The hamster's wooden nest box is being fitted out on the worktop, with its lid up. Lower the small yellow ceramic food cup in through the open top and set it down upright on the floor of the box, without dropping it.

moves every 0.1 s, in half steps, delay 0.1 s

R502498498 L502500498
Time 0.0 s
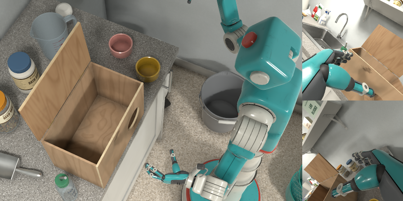C562 R522768482442487419418502558063t510492581i514569582m503570583r492570580l481569568e578815475 L507784354448502586586498552063t510508581i514431582m503430583r492430580l481431568e555831352

R502494498 L502494498e507494495
R504480499e513478510 L504480499e520480484
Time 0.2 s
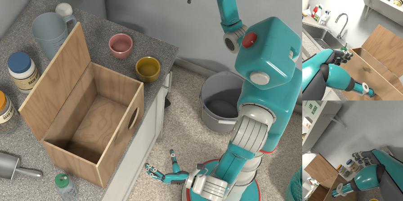C562 R522767482442487419418502558063t510492581i514569582m503570583r492570580l481569568e578815475 L507784354448502586586498552063t510508581i514431582m503430583r492430580l481431568e556831352

R504462499e522462515 L504462499e527464479
R504450499e520448517 L504450501e525452475
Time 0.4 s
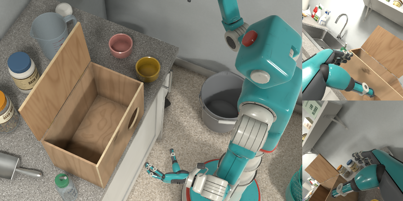C562 R522763482442487419418502558063t510492581i514569582m503570583r492570580l481569568e580811477 L507780354448502586586498552063t510508581i514431582m503430583r492430580l481431568e559827349

R504446501e514444514 L502446500e519448474
R502450500e513448512 L502450498e517450478
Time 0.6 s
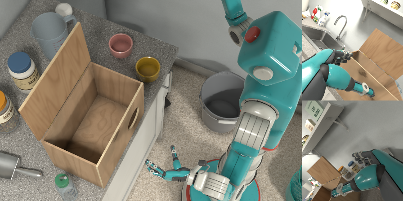C562 R523758482442487419418502558063t510492581i514569582m503570583r492570580l481569568e582805479 L507774354448502586586498552063t510508581i514431582m503430583r492430580l481431568e561821346

R500456500e511452507 L502456498e516452484
R502460498e513454506 L502460500e518454488
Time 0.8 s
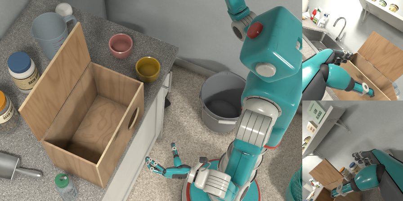C562 R522753482442487419418502558063t510492581i514569582m503570583r492570580l481569568e583800480 L507770354448502586586498552063t510508581i514431582m503430583r492430580l481431568e563816345

R502468498e516460502 L502468500e523458495
R502484500e516474502 Le524472499
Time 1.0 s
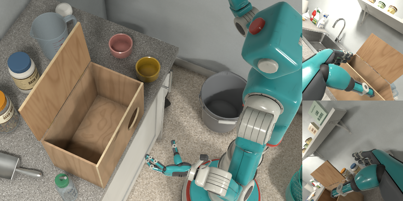C562 R522749482442487419418502558063t510492581i514569582m503570583r492570580l481569568e585796480 L507766354449502586586498552063t510508581i514431582m503430583r492430580l481431568e565812344

R502496500 L502496498
hold
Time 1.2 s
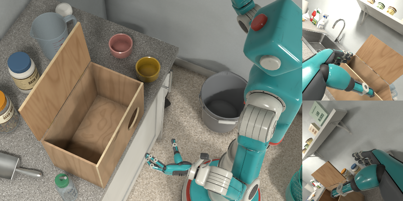C562 R522749482442487419418502558063t510492581i514569582m503570583r492570580l481569568e586794480 L507766354448502586586498552063t510508581i514431582m503430583r492430580l481431568e567810344

hold
hold
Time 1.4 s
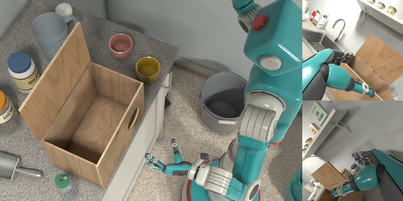C562 R522749482442487419418502558063t510492581i514569582m503570583r492570580l481569568e586794480 L507766354448502586586498552063t510508581i514431582m503430583r492430580l481431568e567810344

hold
L494506515492506503500t500490501i500510501m500511500r500511500l500508504
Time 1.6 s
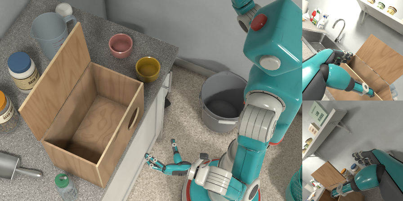C562 R522749482442487419418502558063t510492581i514569582m503570583r492570580l481569568e586794480 L507766354448502586586498552063t510508581i514431582m503430583r492430580l481431568e567810344

L482512532481510504500t500488501i500512501m500512500r500512500l500509504
L472516545473514505500t500487500i500512500m500512500r500512500l500510504
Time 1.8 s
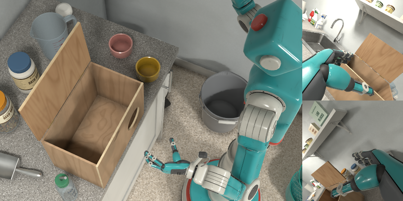C562 R522749482442487419418502558063t510492581i514569582m503570583r492570580l481569568e586794480 L505767358452507587587502548052t510500583i514439583m503438583r492438580l481437571e566810344

L469518550469514504500t500490500i500509500m500512500r500511500l501511502
L471516553467514504500t500490500i500510500m500510500r500510500l500507501
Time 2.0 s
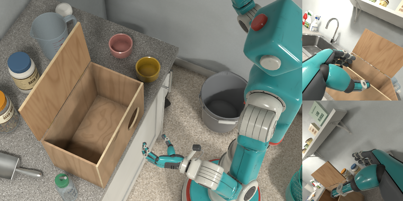C562 R522749482442487419418502558063t510492581i514569582m503570583r492570580l481569568e586794480 L501769363456516588590509543040t510494582i514444583m503444583r492444580l482443572e564810343

L473514553465514504500t501487498i500507499m500505499l500507500
L475512551465514504500t500495500i500503500m500504500l500502500
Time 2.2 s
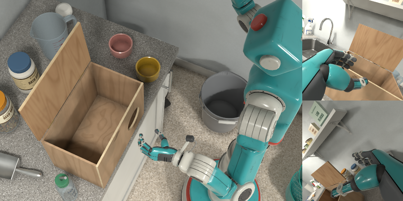C562 R522749482442487419418502558063t510492581i514569582m503570583r492570580l481569568e586794480 L498771369460526588592515537028t510488582i514450583m503450583r492450580l482447573e561808342

L477512551467514504500t501488497i500507498m500504499l500503500
L481512552467514504500t502477491i500514496m500508498l500501500
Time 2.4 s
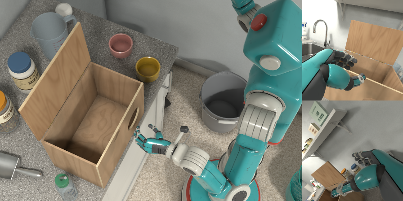C562 R522749482442487419418502558063t510492581i514569582m503570583r492570580l481569568e586794480 L496773375465537586593520530022t510484582i514452583m503451583r492451580l482449572e557806340

L483512550466512502500t500503500i500501500m500500501
L486512549466512502500t499510502i500495501m500498501
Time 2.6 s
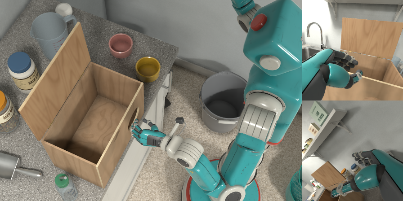C562 R522749482442487419418502558063t510492581i514569582m503570583r492570580l481569568e586794480 L494775380468547582594524523003t511471578i514460580m503455581r492451580l482450572e553804338

L488512547465512504500
L490510545465512504500
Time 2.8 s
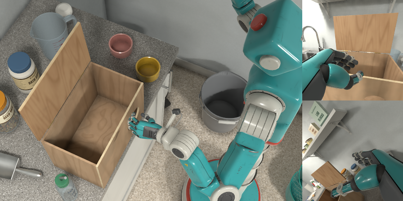C562 R522749482442487419418502558063t510492581i514569582m503570583r492570580l481569568e586794480 L492776385471557577595528515022t510484581i514453582m503452583r492451580l482450572e548801337

L492510545467512504500
L494508544467514504500
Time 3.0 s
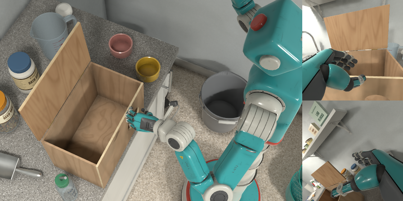C562 R522749482442487419418502558063t510492581i514569582m503570583r492570580l481569568e586794480 L491778390474566571595530507025t510486582i514452582m503452583r492451580l482450572e544797337

L497508542465514504500
L499506538466514502500
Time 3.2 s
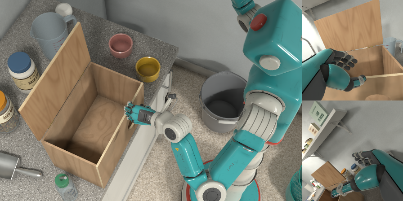C562 R522749482442487419418502558063t510492581i514569582m503570583r492570580l481569568e586794480 L490779394476574563595532498025t510487582i514452582m503452583r492451580l482450572e539794337

L499506536467514502500
L502504534467514504500
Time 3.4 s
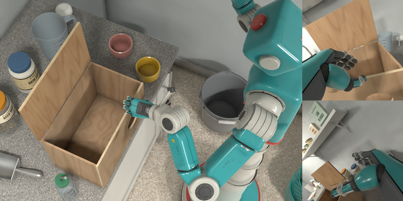C562 R522749482442487419418502558063t510492581i514569582m503570583r492570580l481569568e586794480 L490780398479581555594531490025t510487582i514452582m503452583r492451580l482450572e535790339

L502502533465512504500
L504500529466512502500
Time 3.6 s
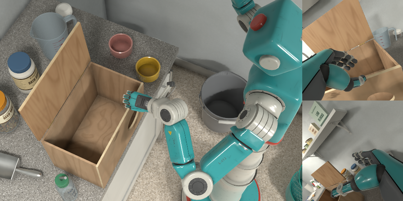C562 R522749482442487419418502558063t510492581i514569582m503570583r492570580l481569568e586794480 L490781401480587545593531481025t510487582i514452582m503452583r492451580l482450572e530788342

L505500527466512502500
L503498525466512502500
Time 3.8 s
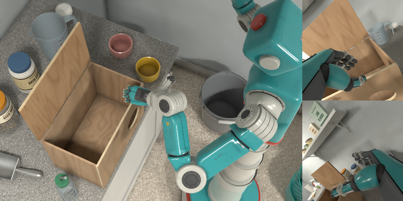C562 R522749482442487419418502558063t510492581i514569582m503570583r492570580l481569568e586794480 L490781404481592534592528474025t510487582i514452582m503452583r492451580l482450572e527786346

L503498525465512504500
L503498523466510502500
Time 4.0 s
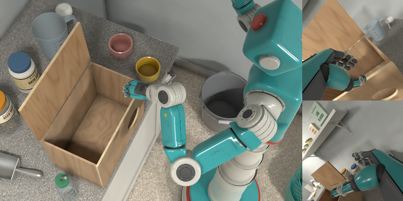C562 R522749482442487419418502558063t510492581i514569582m503570583r492570580l481569568e586795480 L490781407482596523591526466025t510487582i514452582m503452583r492451580l482450572e524784351

L506500519467508502500
L505500511480506501500
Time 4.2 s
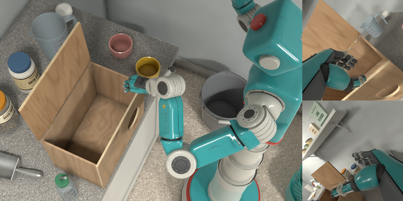C562 R522749482442487419418502558063t510492581i514569582m503570583r492570580l481569568e586795480 L490781409482598511589521461025t510487582i514452582m503452583r492451580l482450572e521782355

hold
hold
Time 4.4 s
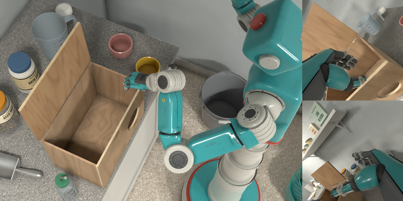C562 R522749483442487419418502558063t510492581i514569582m503570583r492570580l481569568e586795480 L490781409481598508589520459025t510487582i514452582m503452583r492451580l482450572e521781356

hold
hold
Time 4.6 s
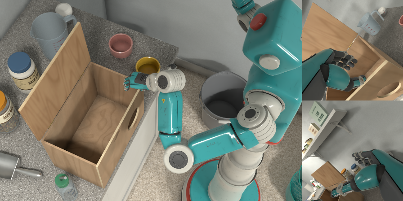C562 R522749482442487419418502558063t510492581i514569582m503570583r492570580l481569568e586795480 L490781409481598508589520459025t510487582i514452582m503452583r492451580l482450572e521781356

hold
L504498497
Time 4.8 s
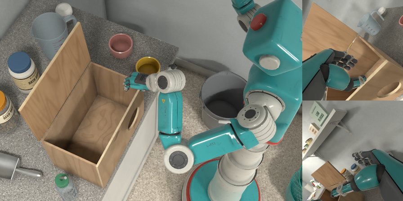C562 R522749482442487419418502558063t510492581i514569582m503570583r492570580l481569568e586795480 L490781409481598508589520459025t510487582i514452582m503452583r492451580l482450572e521781356

hold
hold
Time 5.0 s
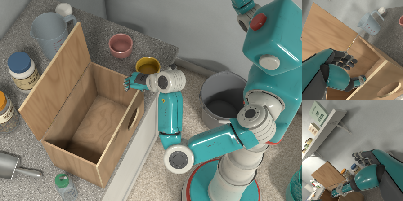C562 R522749482442487419418502558063t510492581i514569582m503570583r492570580l481569568e586795480 L490781409481598509589520459025t510487582i514452582m503452583r492451580l482450572e521781355

hold
L502516500
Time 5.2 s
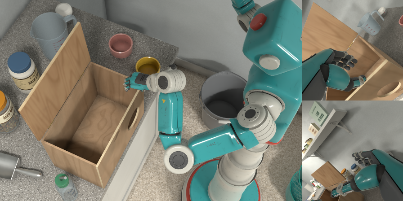C562 R522749482442487419418502558063t510492581i514569582m503570583r492570580l481569568e586795480 L490781409482598509589520459025t510487582i514452582m503452583r492451580l482450572e521781355

L502532502
L502538500
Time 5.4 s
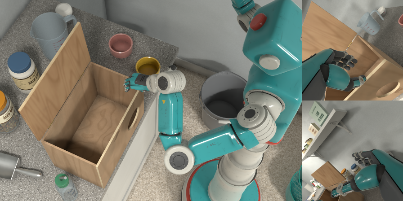C562 R522749482442487419418502558063t510492581i514569582m503570583r492570580l481569568e586795480 L490784409482598509589520459025t510487582i514452582m503452583r492451580l482450572e522783355

L502538500
L502534500
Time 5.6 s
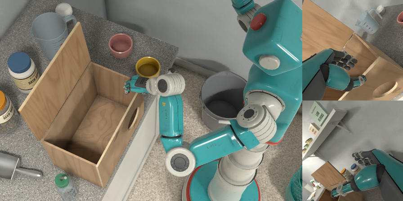C562 R522749482442487419418502558063t510492581i514569582m503570583r492570580l481569568e586795480 L490788409482598508589520459025t510487582i514452582m503452583r492451580l482450572e523785354

L502528498
L502526498
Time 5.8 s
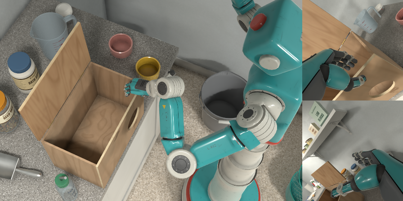C562 R522749482442487419418502558063t510492581i514569582m503570583r492570580l481569568e586795480 L490792409482598509589520459025t510487582i514452582m503452583r492451580l482450572e524787353

L502524498
L502514498
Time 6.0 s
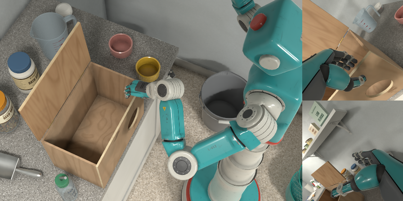C562 R522749482442487419418502558063t510492581i514569582m503570583r492570580l481569568e586795480 L490794410482598509589520459025t510487582i514452582m503452583r492451580l482450572e525788352

hold
hold
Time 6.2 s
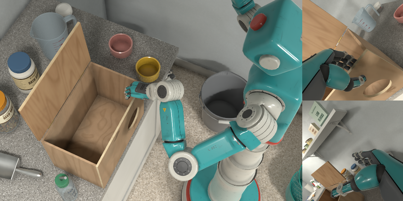C562 R522749482442487419418502558063t510492581i514569582m503570583r492570580l481569568e586795480 L490795409482598509589520459025t510487582i514452582m503452583r492451580l482450572e525788352

Lt500495500i500504500m500505500r500505500l500504500
hold
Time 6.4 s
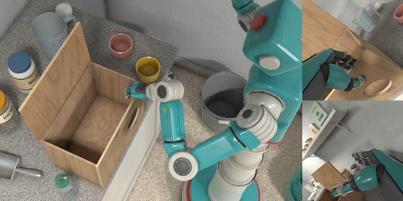C562 R522749482442487419418502558063t510492581i514569582m503570583r492570580l481569568e586795480 L490795409482598509589520459024t510486582i514452582m503453583r492452580l482450572e525788352

Lm500505500r500505500
Lt500496500i500504500m500505500r500505500l500505500
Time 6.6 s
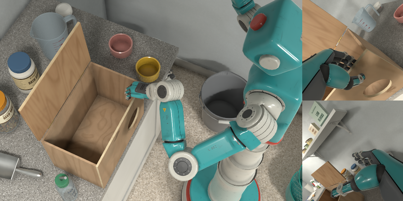C562 R522749482442487419418502558063t510492581i514569582m503570583r492570580l481569568e586795480 L490795409482598509589520459017t510482582i514455582m503456583r492456580l482453572e525788352

Lt500497500i500504500m500505500r500505500l500505500
Lt500497500m500505500r500505500l500506500
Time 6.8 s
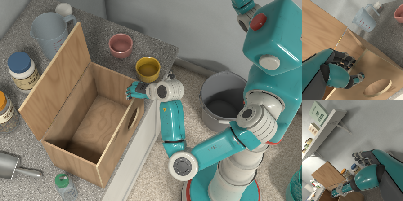C562 R522749482442487419418502558063t510492581i514569582m503570583r492570580l481569568e586795480 L490795409482598509589520459012t510481582i514458582m503459583r492458580l481456572e525788352

Lt500497500i500504500m500506499r500505500l500506500
Lt500496500i500504500m500506499r500505500l500506500
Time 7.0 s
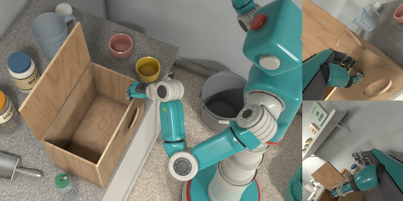C562 R522749482442487419418502558063t510492581i514569582m503570583r492570580l481569568e586795480 L490795409482598509589520459008t510479582i514459582m503462583r492461580l481460573e525788352

Lt500496500i500504500m500505500r500505500l500506500
Lt500496500i500504500m500499500r500505500l501505499
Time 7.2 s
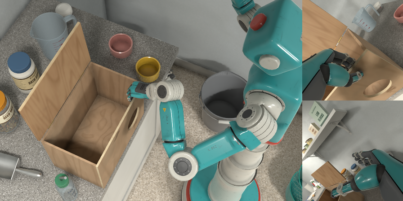C562 R522749482442487419418502558063t510492581i514569582m503570583r492570580l481569568e586795480 L490795410482598509589520459005t510478582i514462583m503464583r492464581l481463573e525788352

Lt500501500i500504500m500499500r500501499l501501499
Li500504500
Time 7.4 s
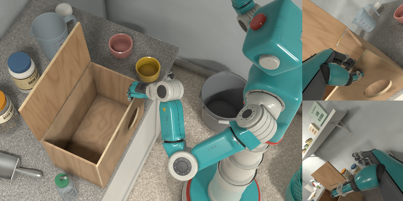C562 R522749482442487419418502558063t510492581i514569582m503570583r492570580l481569568e586795480 L490795410482598509589520459005t510478583i514464583m503463583r491465581l481463573e525788352

Lt501492498i500504499m500503499r501503499l501502499
Lt502479491i499509495m500506497r501503499l501502500
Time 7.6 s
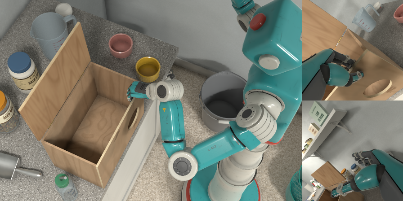C562 R522749482442487419418502558063t510492581i514569582m503570583r492570580l481569568e586795480 L490795410482598509589520459004t510478582i514465583m503464583r492464580l481463572e525788352

Lt504469482i499515491m501509495r501505498l501502499
Lt505467479i499517490m501510495r501506497l501503499
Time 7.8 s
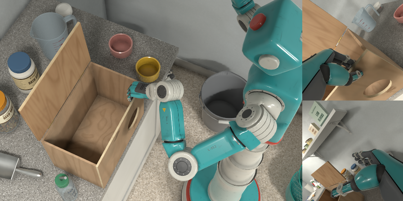C562 R522749482442487419418502558063t510492581i514569582m503570583r492570580l481569568e586795480 L490795410482598509589520459001t510476582i513465582m503465583r492464581l481463573e525788352

Lt505469480l501504499
L504496497l501503499
